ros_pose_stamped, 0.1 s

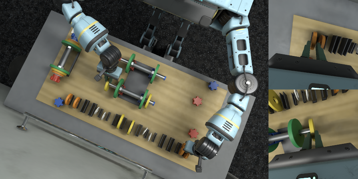R 563 -160 120, 37 -1 -93, 0 -100 1, 12. L 731 366 78, 27 0 -96, -1 -100 0, 19. Base. Camera 664 36 1160, -10 -5 -99, -40 92 -1
right_pose: {position: {x: 0.5627, y: -0.1604, z: 0.1204}, orientation: {x: 0.982, y: -0.001, z: 0.190, w: 0.003}}
right_gripper: {position: 0.0117}
left_pose: {position: {x: 0.7309, y: 0.3663, z: 0.0784}, orientation: {x: -0.991, y: 0.003, z: -0.137, w: 0.001}}
left_gripper: {position: 0.0187}
base: {forward: 0.0000, left: 0.0000, turn_left: 0.000}

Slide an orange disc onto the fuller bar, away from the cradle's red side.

right_pose: {position: {x: 0.5623, y: -0.1421, z: 0.1223}, orientation: {x: 0.981, y: -0.001, z: 0.192, w: 0.003}}
right_gripper: {position: 0.0000}
left_pose: {position: {x: 0.7327, y: 0.3671, z: 0.0724}, orientation: {x: -0.991, y: 0.003, z: -0.137, w: 0.001}}
left_gripper: {position: 0.0000}
base: {forward: -0.0001, left: 0.0001, turn_left: 0.000}
